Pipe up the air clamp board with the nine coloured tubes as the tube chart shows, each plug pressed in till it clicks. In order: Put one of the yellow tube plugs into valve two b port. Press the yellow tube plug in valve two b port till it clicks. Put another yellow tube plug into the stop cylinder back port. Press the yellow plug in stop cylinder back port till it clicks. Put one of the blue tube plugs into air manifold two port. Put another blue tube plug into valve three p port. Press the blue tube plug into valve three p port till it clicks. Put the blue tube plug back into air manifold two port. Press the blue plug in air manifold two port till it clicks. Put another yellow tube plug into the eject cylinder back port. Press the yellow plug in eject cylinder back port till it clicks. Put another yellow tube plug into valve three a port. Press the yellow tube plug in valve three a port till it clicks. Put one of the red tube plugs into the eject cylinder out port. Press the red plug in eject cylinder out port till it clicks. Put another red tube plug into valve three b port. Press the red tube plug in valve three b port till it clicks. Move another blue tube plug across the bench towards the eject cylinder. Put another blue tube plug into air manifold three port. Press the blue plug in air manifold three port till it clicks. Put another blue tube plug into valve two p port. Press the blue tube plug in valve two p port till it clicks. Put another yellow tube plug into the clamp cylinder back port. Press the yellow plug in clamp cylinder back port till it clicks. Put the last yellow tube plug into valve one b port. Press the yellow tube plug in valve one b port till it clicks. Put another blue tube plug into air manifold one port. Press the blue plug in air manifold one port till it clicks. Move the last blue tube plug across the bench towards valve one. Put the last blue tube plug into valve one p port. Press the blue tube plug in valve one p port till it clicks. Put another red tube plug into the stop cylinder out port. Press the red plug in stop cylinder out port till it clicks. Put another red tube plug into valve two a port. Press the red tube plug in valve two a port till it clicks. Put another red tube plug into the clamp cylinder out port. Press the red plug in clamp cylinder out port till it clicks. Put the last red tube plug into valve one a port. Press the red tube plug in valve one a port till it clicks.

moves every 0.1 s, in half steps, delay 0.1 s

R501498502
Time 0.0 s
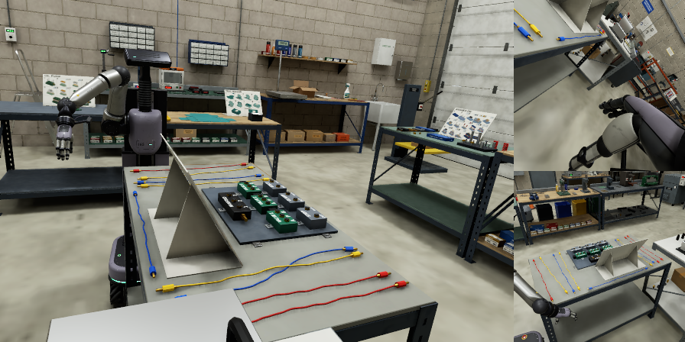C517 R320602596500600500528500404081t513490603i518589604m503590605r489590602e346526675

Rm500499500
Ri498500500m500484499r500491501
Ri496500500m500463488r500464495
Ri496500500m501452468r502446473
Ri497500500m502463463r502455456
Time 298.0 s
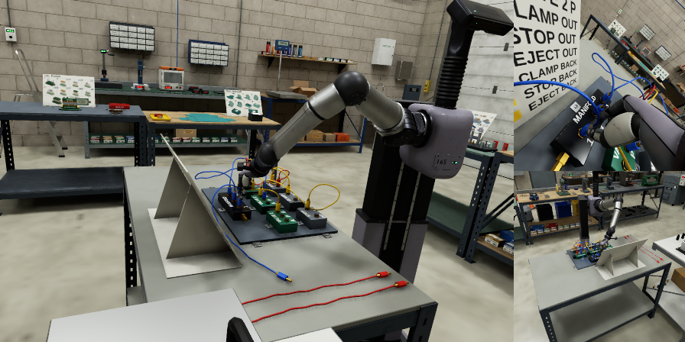C517 R497606527483598495462498592000t513533603i514546604m505537558r492534552e562511487

R499518498
R499504498m500500498r500501498
R499500498
Rm500501498r500501498
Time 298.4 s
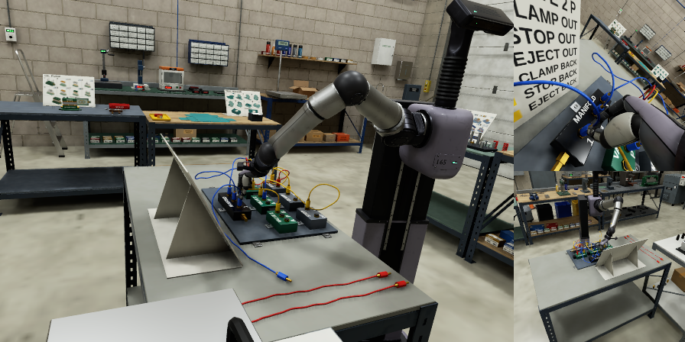C517 R497606527484599495462499592000t513533603i514546604m505537555r492534550e562510487

hold
Rr500501499
Rt502518492r500501499
Rm500500499
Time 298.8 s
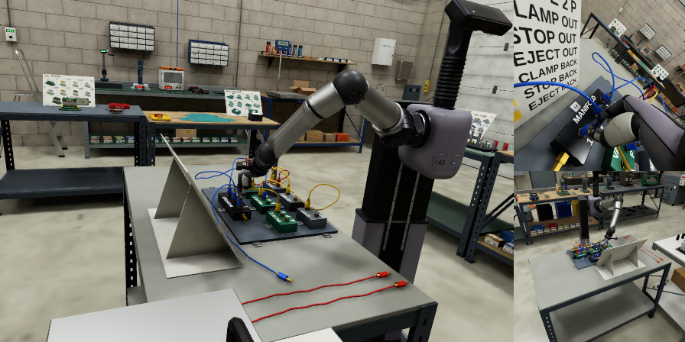C517 R497605527485599495462499593000t513533603i514546604m505538553r492535548e562510488

hold
Rt502515494i503485493m501500500
R500500500498500501500t500505498i501494498m500499504r500499503
Rt500494500i500506500m500499508r500499504
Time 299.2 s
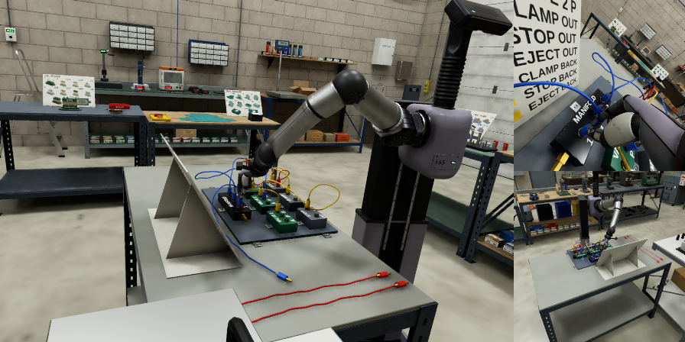C517 R497605527485599495462499593000t513533603i514546604m505538553r492536547e562510488

Rt500490501i499510501m500499506r500497506
R511490503t500490501i499511501m500500503r500498506
R524470507i499507501m500500502r500499505e516468505
R538436512501494502500t500497500i500502500
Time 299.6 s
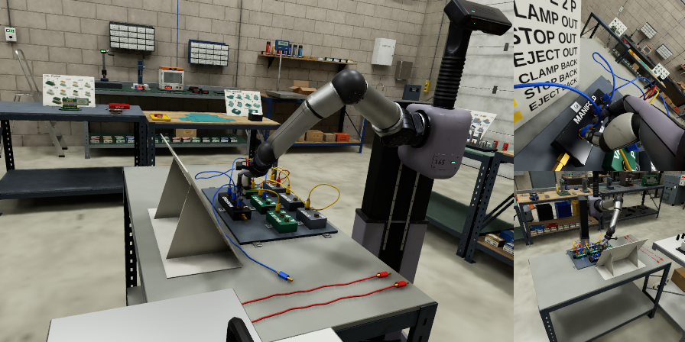C517 R497605527485599494462500593008t513525604i513554605m506537559r492533553e562509488

R542404511499482503500
R543396484499462503500t500501500i500499500m500500502
R541412433498440501500
R541442390498424501500
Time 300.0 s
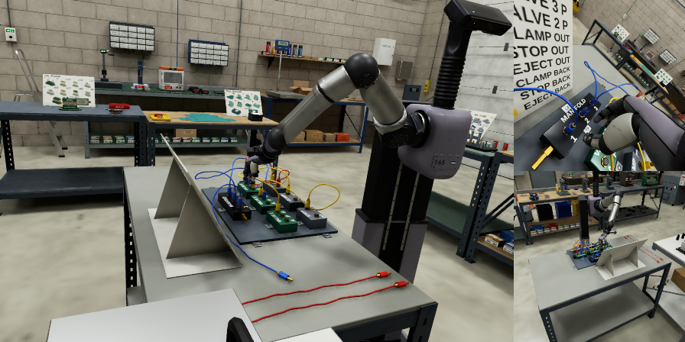C517 R503592528484598492454500589012t513522604i513557605m506536561r492533556e571497490

R538468367498416501500
R536486363497414504500
R533494367496412502500
R534498373496412502500e524484503
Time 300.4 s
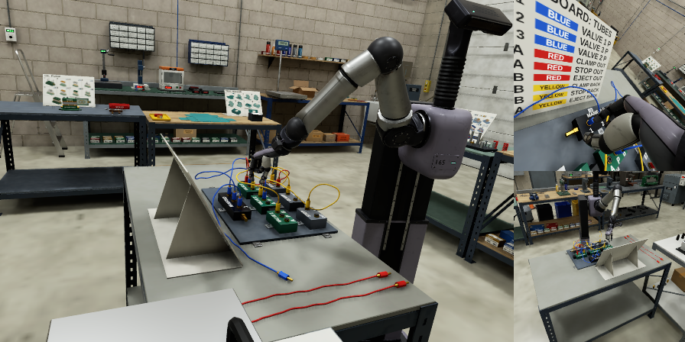C517 R509585508489598485419500558011t513523604i513556605m506536562r492533556e583488488

R534498376496412500500e509484513
R535500377494412501500
R532500377493412499500
R531508375495412498500
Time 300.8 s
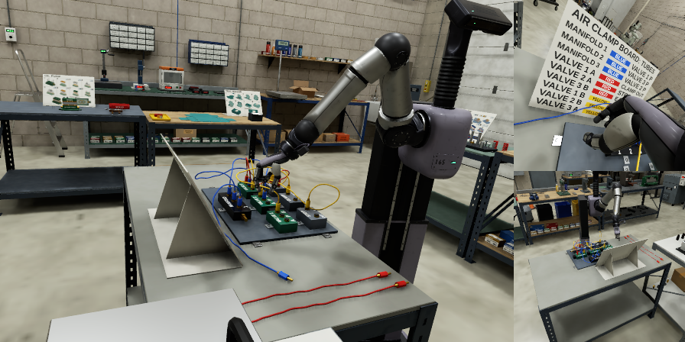C517 R515585486498598479401500511011t513523604i513556605m506536562r492533556e586485489

R532516372495412498500e459510524
R533536369495412498500e452534499
R533562369495414498500
R531580384496422497500
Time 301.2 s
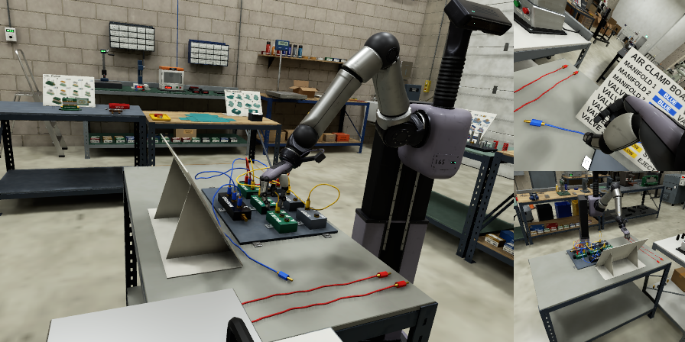C517 R520587465510597479409500460011t513523604i513556605m506536562r492533556e580486493

R524588408496438497500
R516578437496458497500
R512562459497476499500
R509542475
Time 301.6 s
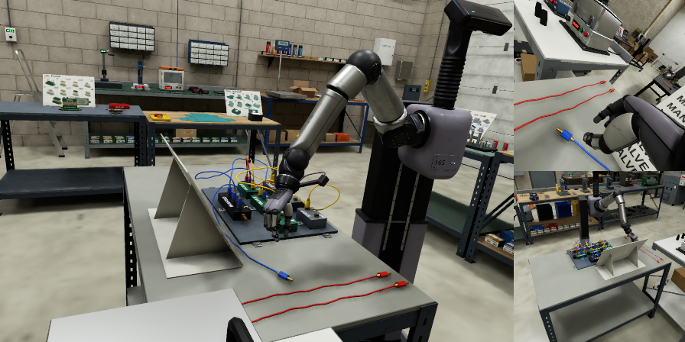C517 R525601447519597483431500427011t513523604i513556605m506536562r492533556e569498490

R507526487
R503512494
R502506499500500500500
hold
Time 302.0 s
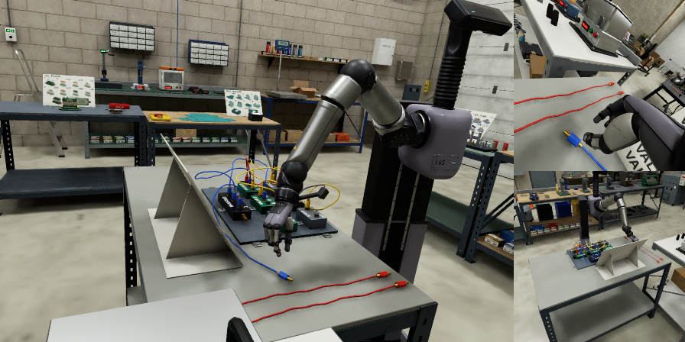C517 R526607444520597483435500424011t513523604i513556605m506536562r492533556e567503488

hold
hold
R506518503500502500500
R511540503
R511562503500504500500
